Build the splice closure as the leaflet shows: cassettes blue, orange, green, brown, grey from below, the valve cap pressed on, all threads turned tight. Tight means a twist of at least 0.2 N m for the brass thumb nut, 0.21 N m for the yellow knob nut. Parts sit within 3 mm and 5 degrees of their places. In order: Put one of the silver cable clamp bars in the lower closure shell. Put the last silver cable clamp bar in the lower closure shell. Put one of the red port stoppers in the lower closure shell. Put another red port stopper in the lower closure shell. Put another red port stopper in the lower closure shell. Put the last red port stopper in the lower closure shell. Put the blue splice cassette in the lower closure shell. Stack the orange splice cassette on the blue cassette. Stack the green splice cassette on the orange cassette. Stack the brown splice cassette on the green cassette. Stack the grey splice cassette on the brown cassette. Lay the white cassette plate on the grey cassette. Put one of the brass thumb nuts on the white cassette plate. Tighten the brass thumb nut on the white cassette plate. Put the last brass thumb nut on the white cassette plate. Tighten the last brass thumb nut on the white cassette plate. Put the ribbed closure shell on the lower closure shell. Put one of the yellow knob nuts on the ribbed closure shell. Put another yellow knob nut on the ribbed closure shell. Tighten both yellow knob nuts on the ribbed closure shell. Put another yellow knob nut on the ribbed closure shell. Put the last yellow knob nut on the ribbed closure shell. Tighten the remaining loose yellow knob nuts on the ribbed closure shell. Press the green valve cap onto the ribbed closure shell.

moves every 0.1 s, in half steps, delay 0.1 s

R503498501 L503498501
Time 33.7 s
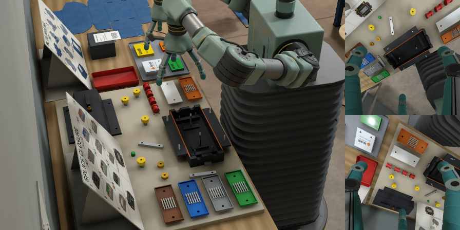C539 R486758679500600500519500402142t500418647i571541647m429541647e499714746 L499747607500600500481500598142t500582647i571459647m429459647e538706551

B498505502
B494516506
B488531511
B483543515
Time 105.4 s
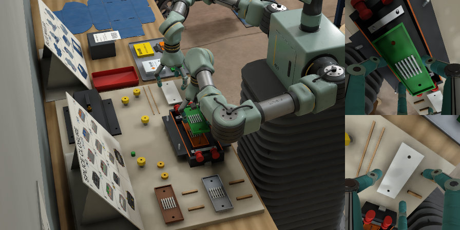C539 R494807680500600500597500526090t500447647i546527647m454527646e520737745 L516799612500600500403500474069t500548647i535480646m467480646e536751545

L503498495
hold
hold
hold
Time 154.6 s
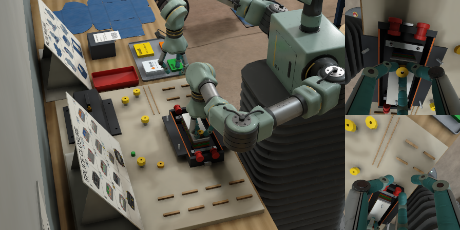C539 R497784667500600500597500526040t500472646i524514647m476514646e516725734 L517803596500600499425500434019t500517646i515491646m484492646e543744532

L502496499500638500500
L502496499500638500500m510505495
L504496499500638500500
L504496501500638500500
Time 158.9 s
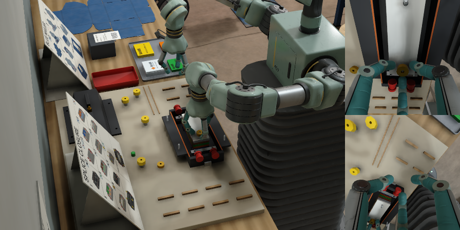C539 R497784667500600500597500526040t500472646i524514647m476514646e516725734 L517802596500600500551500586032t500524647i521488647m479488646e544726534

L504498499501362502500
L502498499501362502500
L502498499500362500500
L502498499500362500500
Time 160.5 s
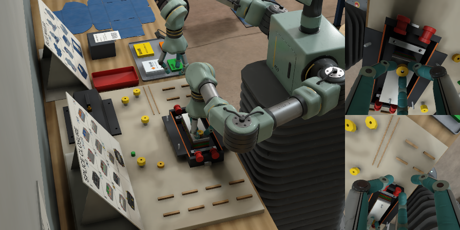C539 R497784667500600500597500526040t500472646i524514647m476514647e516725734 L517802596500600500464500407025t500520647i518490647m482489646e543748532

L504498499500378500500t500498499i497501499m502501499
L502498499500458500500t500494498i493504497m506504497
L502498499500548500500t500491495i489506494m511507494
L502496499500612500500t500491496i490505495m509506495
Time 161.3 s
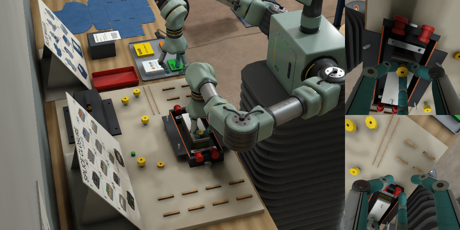C539 R497784667500600500597500526040t500472646i524514647m476514646e516725734 L517803596500600499433500426019t500518646i515491646m484492646e543745532

L502496499500638500500i490507495
L504496499500638500500
L504496501500638500500i490508495
L504496499500638500500
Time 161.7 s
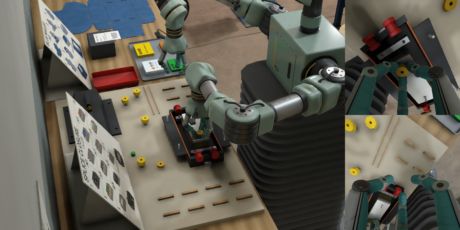C539 R497784667500600500597500526040t500472646i524514647m476514646e516725734 L517803596500600499400500491019t500517646i515491646m484492646e543740532

L504496499500638500500
L504496499502638499500
L504496499502638499500
L502496499500638500500
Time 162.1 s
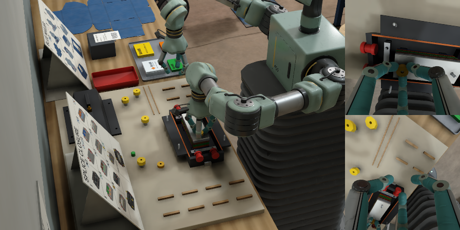C539 R497784667500600500597500526040t500472646i524514647m476514646e516725734 L517803597500600500428500570019t500517646i515491646m484492646e544734532

L502496499500638500500
L502496499500638500500
L502496499500636500500
L502496499500638500500
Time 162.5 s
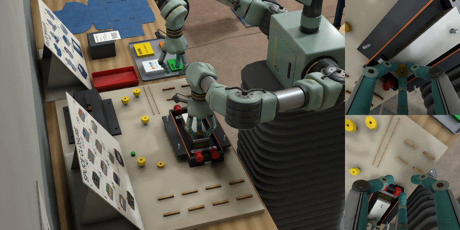C539 R497784667500600500597500526040t500472646i524514647m476514646e516725734 L517803597500600500505500600019t500517646i515491646m484492646e544729534

L502496499500638500500
L502496499500638500500
L502496499500638500500
L502496499500638500500i491508494m511503495
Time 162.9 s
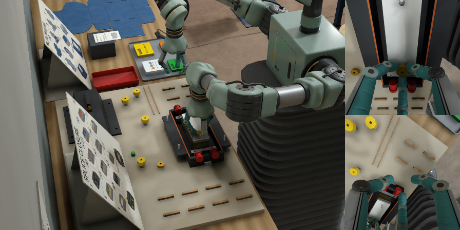C539 R497784667500600500597500526040t500472646i524514647m476514646e516725734 L517803596500600500585500553019t500517646i515492646m484492646e544724535

L502496499500638500500
L502496499500638500500
L502496499500630500500
L502494499500590500500
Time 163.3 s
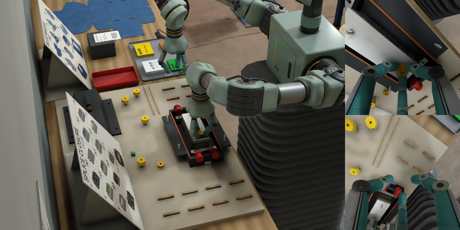C539 R497784667500600500597500526040t500472646i524514647m476514646e516725734 L517803596500600500596500472019t500517646i515492646m485491646e545720536

L502494499500544500500
Lt500492496i492507495m509503496
L502496499500502500500t500494497i494506496m507502497
hold
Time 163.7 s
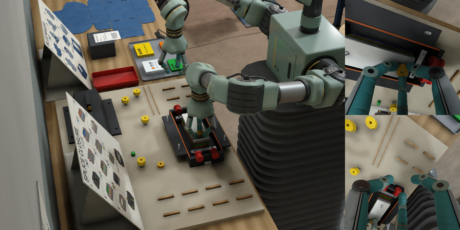C539 R497784667500600500597500526040t500472646i524514647m476514646e516725734 L517803596500600500589500454019t500518646i516492646m485491646e545720536

hold
Lt500495498i495504497m505501498
Lt500498499i498501499m502501499
Lt500501500i501500500m499500500
Lt500502500i502499500m498499500
Lt500503500i503499500m497498500
Lt500503500i503498500m497498500
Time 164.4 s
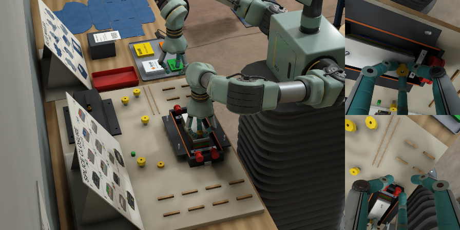C539 R497784667500600500597500526040t500472646i524514647m476514646e516725734 L517802596500600500589500454023t500520647i518491646m483490646e545720537

hold
Lt500502500i502498500
L502498499500492500500t500502500i501498500m498499500
L502498499500454500500
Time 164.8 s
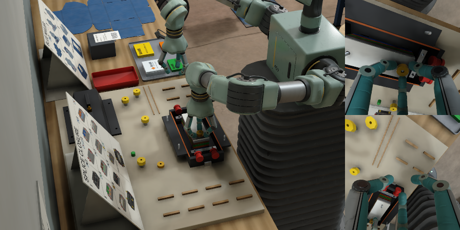C539 R497784667500600500597500526040t500472646i524514647m476514646e516725734 L517802596500600500589500454030t500523646i520489646m481489646e545720537

L502498499500408500500
L504498499500376500500
L504498499500364500500
L504498499501362502500
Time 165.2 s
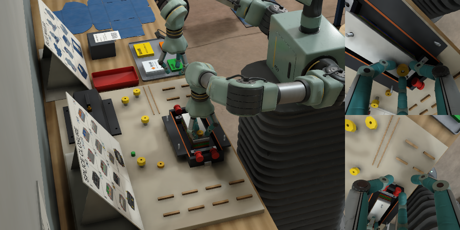C539 R497784667500600500597500526040t500472646i524514647m476514646e516725734 L517802597500600500600500507032t500524647i521488646m479488646e545722536

L502498499501362502500
L502498499501362502500e496530493
L502496499500362500500
L504498499500362500500
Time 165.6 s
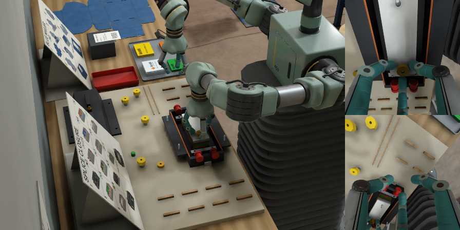C539 R497784667500600500597500526040t500472646i524514647m476514646e516725734 L517802597500600500560500580032t500524647i521488646m479488646e544726534

L504498499500362500500
L504498499500364500500
L502498499500362500500
L502498499500362500500
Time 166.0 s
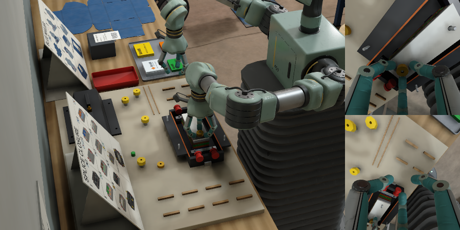C539 R497784667500600500597500526040t500472646i524514647m476514646e516725734 L517802597500600500479500598032t500524647i521488646m479488646e544731533

L502498499501362502500
L504498499501364502500
L504498499500364500500
L504498499500362500500
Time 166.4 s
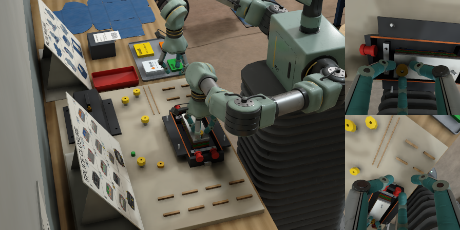C539 R497784667500600500597500526040t500472646i524514647m476514646e516725734 L516802596500600500418500557032t500524647i521488646m479488646e544735532

L502498499500362500500
L502498499498362501500
L502498499500362500500
L502498499500362500500e496544501
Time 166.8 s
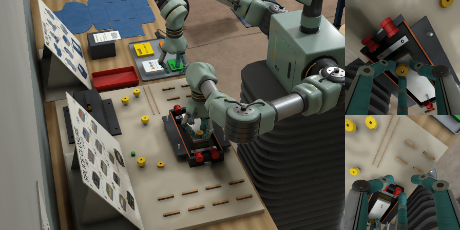C539 R497784667500600500597500526040t500472646i524514647m476514646e516725734 L517802596500600500406500466032t500524647i521488646m479488646e543742532

L504498499500362500500t500496500i497501500m502501500
L504498499500362500500t500495500i496502500m503502500
L502498499500364500500t500495500
L502498499500364500500t500495500i496502500m503502500
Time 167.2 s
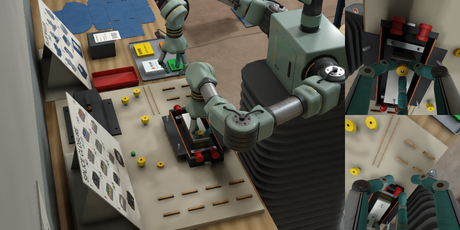C539 R497784667500600500597500526040t500472646i524514647m476514646e516725734 L517802596500600500454500411028t500521647i519489646m480489646e543747532

L502498499500378500500i497502500m503502500
L502498499500458500500i501500500m503502501
L503498501500550500500i499501499m500499500
L503496501500618500500t500495498i494503498m504502498
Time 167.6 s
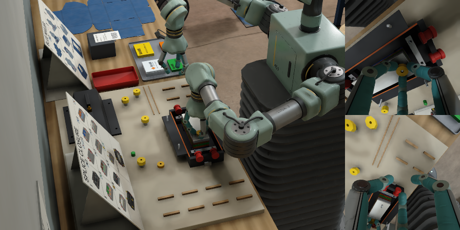C539 R497784667500600500597500526040t500472646i524514647m476514646e516725734 L517802596500600500521500402022t500518647i517491647m483491646e543753532

L504498501500638500500t500492497i490505496m508504496
L502498499501642502500t500491496i491506496m508505496
L502496499501642502500t500490495i491507495m509505495
L502496499500644500500t500489495i490508495m510506495
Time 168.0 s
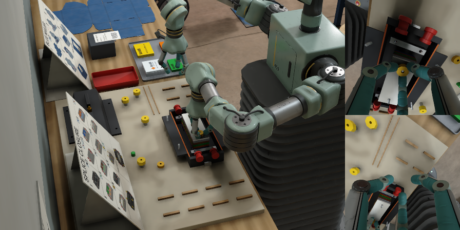C539 R497784667500600500597500526040t500472646i524514647m476514646e516725734 L517802596500600500447500415019t500518647i515490646m484491646e543746532

L502496499500642500500t500490495i490508494m509506495
L502496499500642500500
L502496499500642500500e501472504
L502496499500642500500
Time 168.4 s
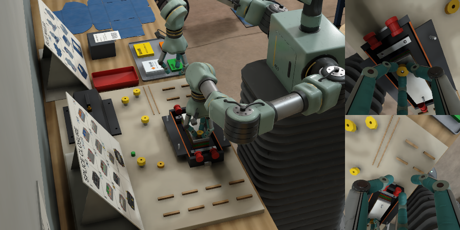C539 R497784667500600500597500526040t500472646i524514647m476514646e516725734 L517802596500600500401500487019t500517646i515490646m485491646e543739532

L503496501500642500500
L503496501500642500500
L503496501500644500500i491509495
L502496499500644500500
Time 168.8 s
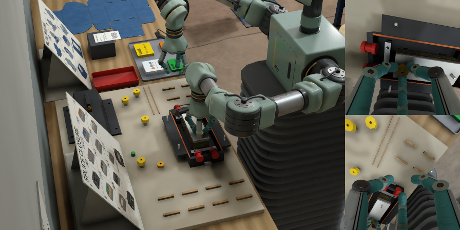C539 R497784667500600500597500526040t500472646i524514647m476514646e516725734 L517803596500600499435500576019t500517646i515490646m485491645e544732533

L502496499500642500500
L504496499500642500500
L504496499500642500500
L504496499499642498500
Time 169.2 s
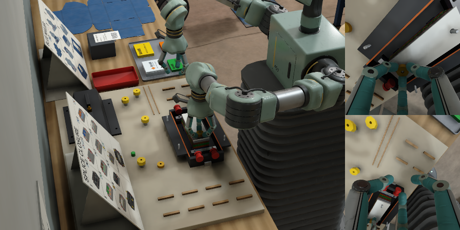C539 R497784667500600500597500526040t500472646i524514647m476514646e516725734 L517803596500600500517501599019t500517646i515491646m484491646e544727534

L502496499499642498500
L502496499499642498500
L504496499500634500500
L504496499500594500500i492509494m509506495
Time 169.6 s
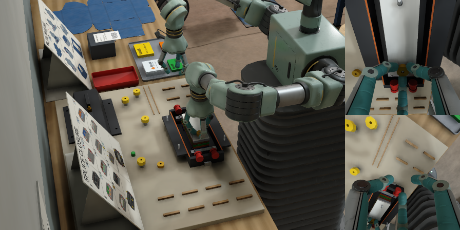C539 R497784667500600500597500526040t500472646i524514647m476514646e516725734 L516803597500600499581500559019t500517646i515491646m484491646e544724535

L504496499500548500500
hold
hold
Li493510495m510505495
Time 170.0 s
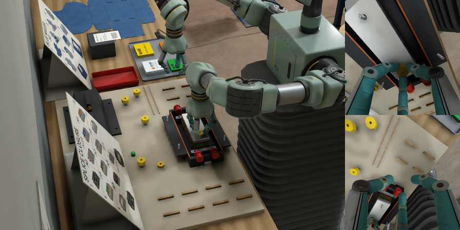C539 R497784667500600500597500526040t500472646i524514647m476514646e516725734 L517803597500600499598500521019t500517646i515491646m484492646e544722536

Lt500492497i494507497m508504497
Lt500497499i498503499m503501499
Lt500501500i500499500m499500500
Lt500502500i502499500m498499500
Lt500503500i503498500m497499500
Lt500504500i503498500m497498500
